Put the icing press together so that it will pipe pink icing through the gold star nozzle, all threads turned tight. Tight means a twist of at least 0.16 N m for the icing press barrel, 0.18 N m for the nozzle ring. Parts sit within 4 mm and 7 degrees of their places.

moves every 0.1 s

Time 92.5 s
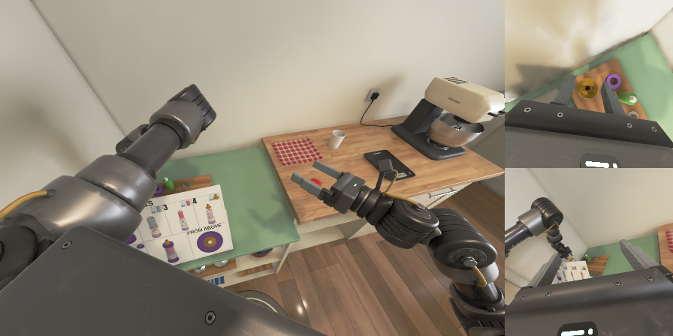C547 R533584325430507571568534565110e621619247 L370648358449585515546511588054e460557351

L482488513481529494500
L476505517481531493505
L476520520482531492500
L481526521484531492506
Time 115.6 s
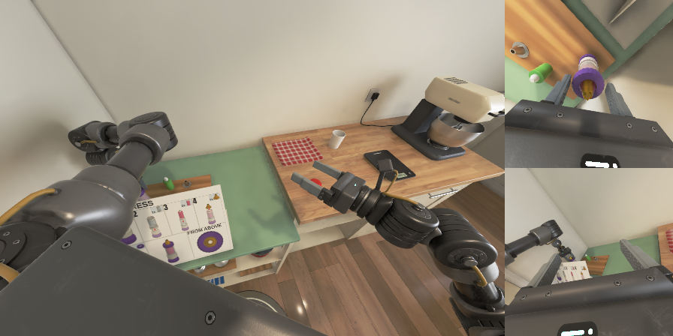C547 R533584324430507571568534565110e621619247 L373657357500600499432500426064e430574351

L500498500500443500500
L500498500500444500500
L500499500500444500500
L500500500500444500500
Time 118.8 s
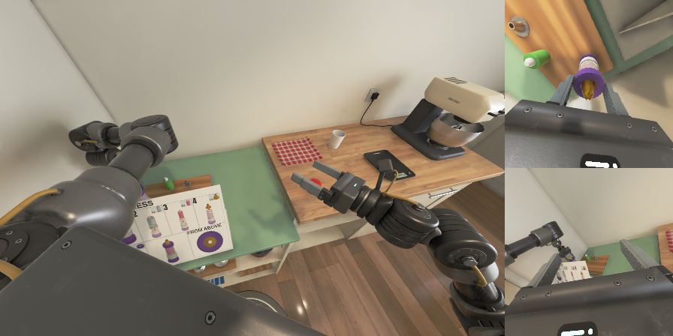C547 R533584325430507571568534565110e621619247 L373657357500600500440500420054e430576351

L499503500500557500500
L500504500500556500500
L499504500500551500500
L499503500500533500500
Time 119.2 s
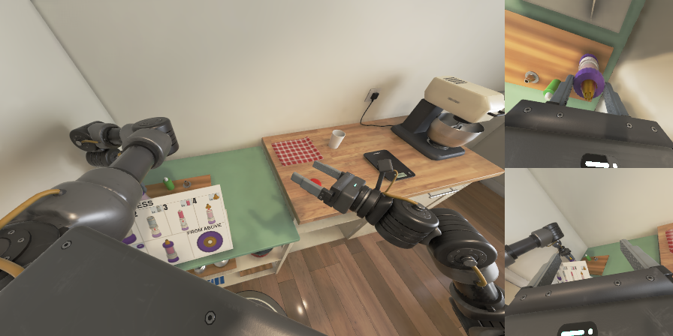C547 R533584325430507571568534565110e621619248 L373658357500600500403500477054e430577350

hold
hold
hold
L500503500500500500510
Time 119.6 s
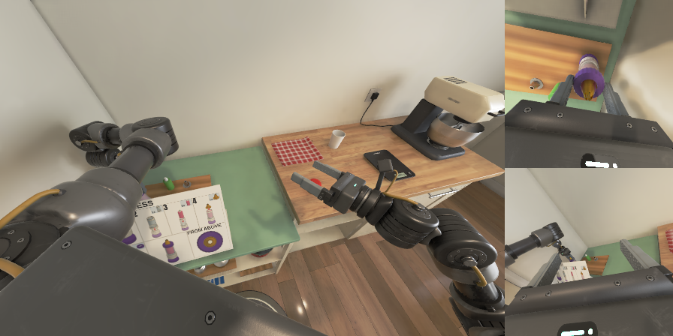C547 R533584325430507571568534565110e621619247 L373658357500600500401500484055e430577350

L500503500500501500500
L499503500500497500500
L499500500500478500500
L500498500500458500500
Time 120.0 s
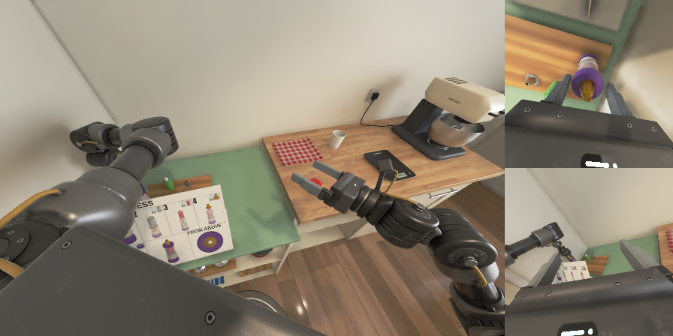C547 R533584324430507571568534565110e622619247 L373658357500600500405500468065e430577350

L501498499500447500500
L501498499500444500500
L500498500500444500500
L500499500500444500500
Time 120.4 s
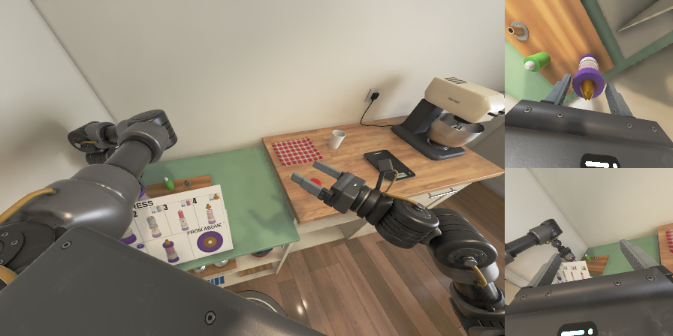C547 R533584325430507571568534565110e621619247 L373658357500600500452500412065e430573351

L499499500500444500500
L500499500500444500500
L500499500500444500500
L500500500500444500500
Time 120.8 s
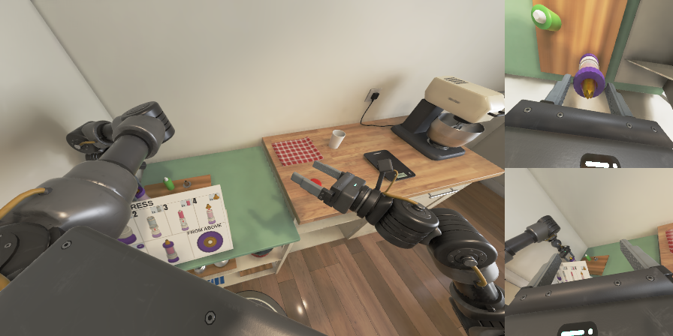C547 R533584325430507571568534565110e621619247 L373658357500600500525500403065e429568352

L500500500500444500500
L500500500500444500500
L500499500500444500500
L500500499500443500500
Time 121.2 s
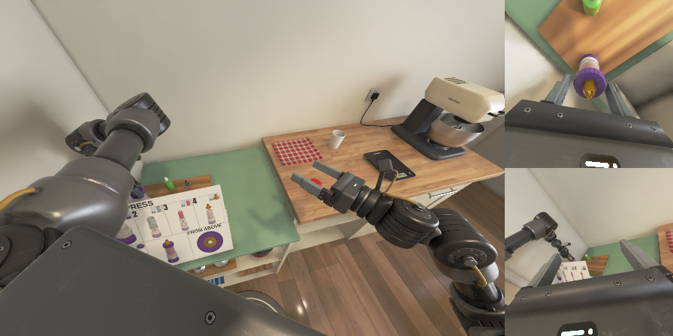C547 R533584324430507571568534565110e621619247 L373657357500600500584500446065e427562352

L500499500500444500500
L501500500500444500500
L501500500500444500500
L500500500499444500500
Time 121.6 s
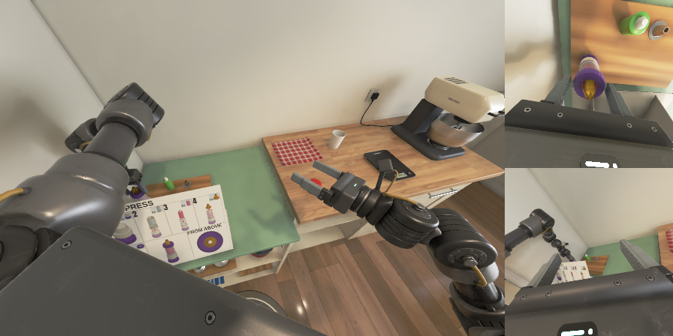C547 R533584324430507571568534565110e621619247 L373658357500600500598500518065e425557352

L500499500499444500500
L500499500500459500460
L500500500500498500460
L500500499500534500460
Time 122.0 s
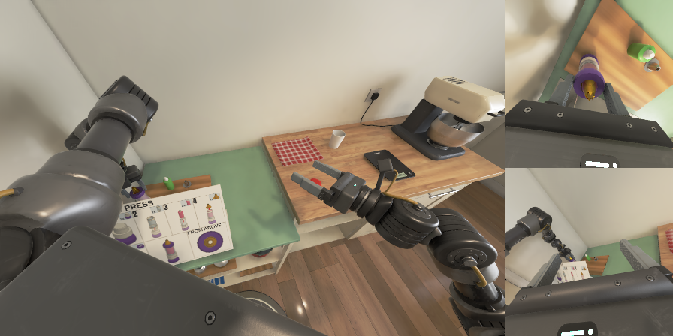C547 R533584325430507571568534565110e621619247 L373657357501600500587500549056e423553352

L500500500500553500460
L500502500500557500490
L500505501501556500490
L500507500501556500490
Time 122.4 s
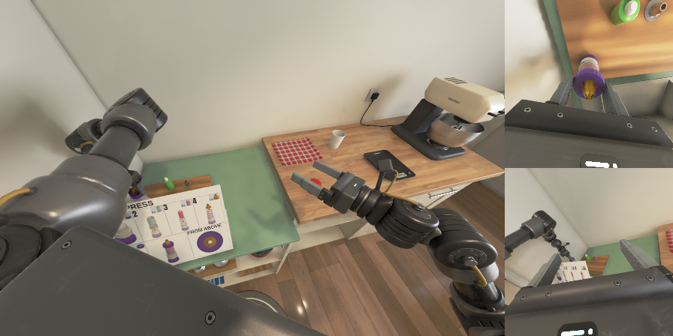C547 R533584325430507571568534565110e621619248 L373658357500600500597500477055e426560353

L500508500500556500500
L499509501500557500500
L499509501500556500500
L499509501500556500500
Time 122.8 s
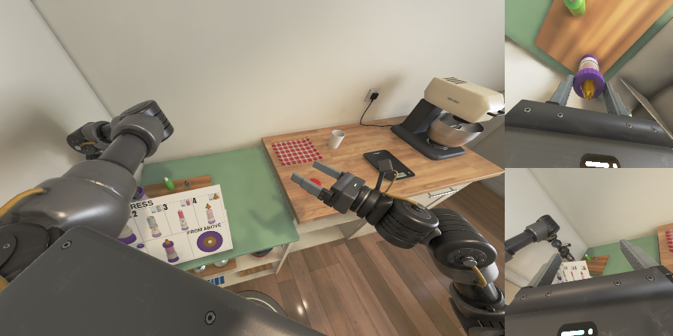C547 R533584325430507571568534565110e621619248 L373658357500600500555500417055e428567353

L499510501500556500500
L499510502500556500500
L499510502500555500500
L498510502499556500500
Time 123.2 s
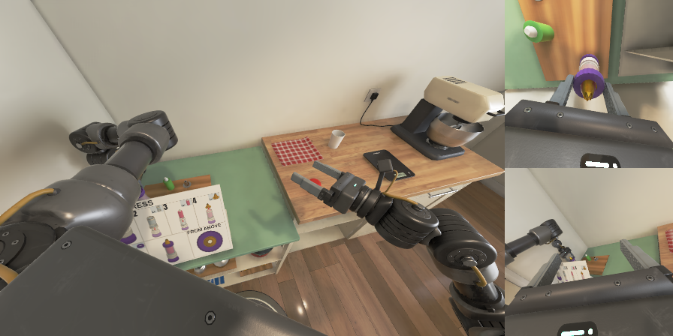C547 R533584325430507571568534565110e621619248 L373658357499600500485500401055e429573352

L498510502499556499500
L499510501500556499500
L499510501500556499500
L499510502500556500500
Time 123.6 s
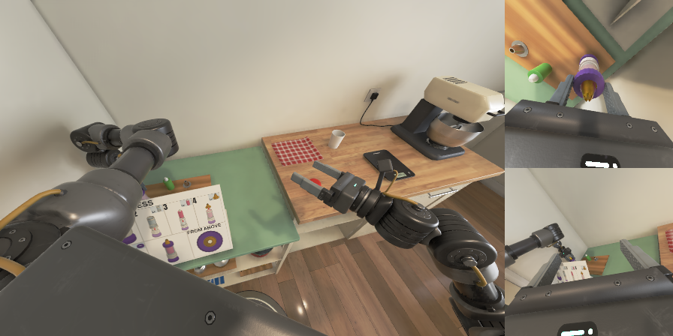C547 R533584325430507571568534565110e621619248 L373658357500600500421500438055e429578351

L499511502500556500500
L499510502500545500500
L500509501499526500500
L499502501500498500500
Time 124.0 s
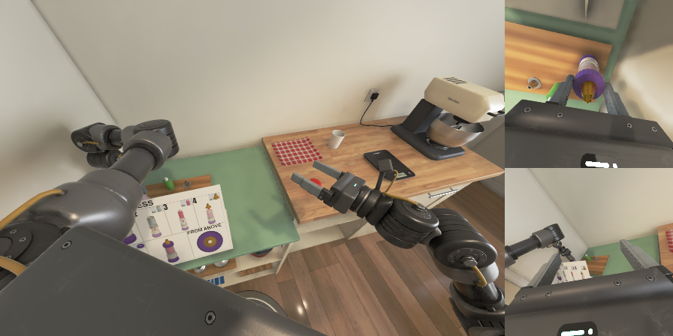C547 R533584325430507571568534565110e621619248 L372659357500600500402500482055e430579350

L499502501
hold
hold
hold
L499501501500499500520
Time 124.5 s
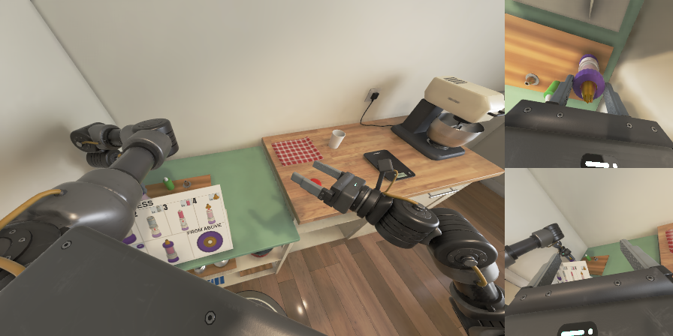C547 R533584325430507571568534565110e621619248 L373659357500600500403500474055e430578350

L499500501
Le501495501
hold
L500499500
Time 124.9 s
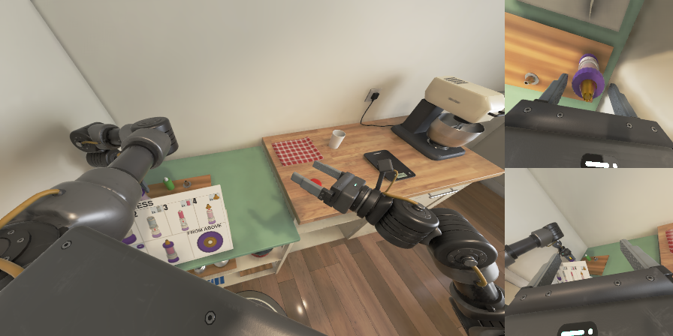C547 R533584324430507571568534565110e622619247 L373659357500600500404500474075e430577350

L500499499
hold
hold
hold
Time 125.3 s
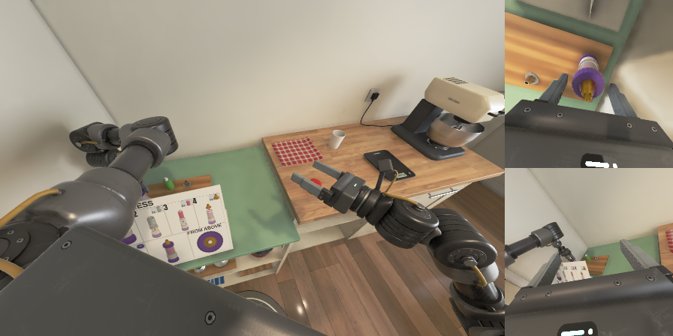C547 R533584325430507571568534565110e621619247 L373659357500600500404500473075e430577350

L500490500502500504500e511488504
L501478500504500508503e522477507
L506465498507500513500e538465508
L512457494508500516506e550456506
